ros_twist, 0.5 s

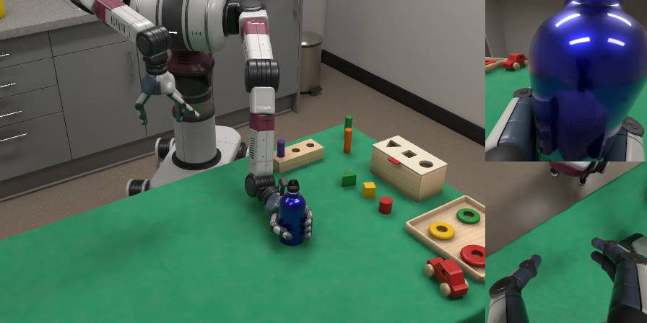R 562 80 267, -1 0 -100, -34 94 1, 80, tips 0 -49 145, 23 47 146, 0 48 147, -23 103 129. L 721 515 53, 76 65 -5, 65 -76 0, 38, tips 0 44 143, 23 -10 145, 0 -11 145, -23 -12 145. Camera 2053 674 1100, -83 -20 -53, -22 97 -2

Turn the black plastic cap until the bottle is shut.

right_twist: {linear: {x: 0.000, y: 0.000, z: 0.000}, angular: {x: 0.00, y: 0.00, z: 0.00}}
right_gripper: {position: 0.080}
right_thumb: {thumb_x: 0.000, thumb_y: 0.000, thumb_z: 0.000}
right_index: {index_x: 0.000, index_y: 0.000, index_z: 0.000}
right_middle: {middle_x: 0.000, middle_y: 0.000, middle_z: 0.000}
right_ring: {ring_x: 0.000, ring_y: 0.000, ring_z: 0.000}
left_twist: {linear: {x: -0.054, y: -0.047, z: 0.006}, angular: {x: 0.00, y: 0.00, z: 0.00}}
left_gripper: {position: 0.126}
left_thumb: {thumb_x: 0.000, thumb_y: 0.040, thumb_z: 0.003}
left_index: {index_x: 0.000, index_y: -0.095, index_z: 0.005}
left_middle: {middle_x: 0.000, middle_y: -0.090, middle_z: 0.005}
left_ring: {ring_x: 0.000, ring_y: -0.088, ring_z: 0.004}
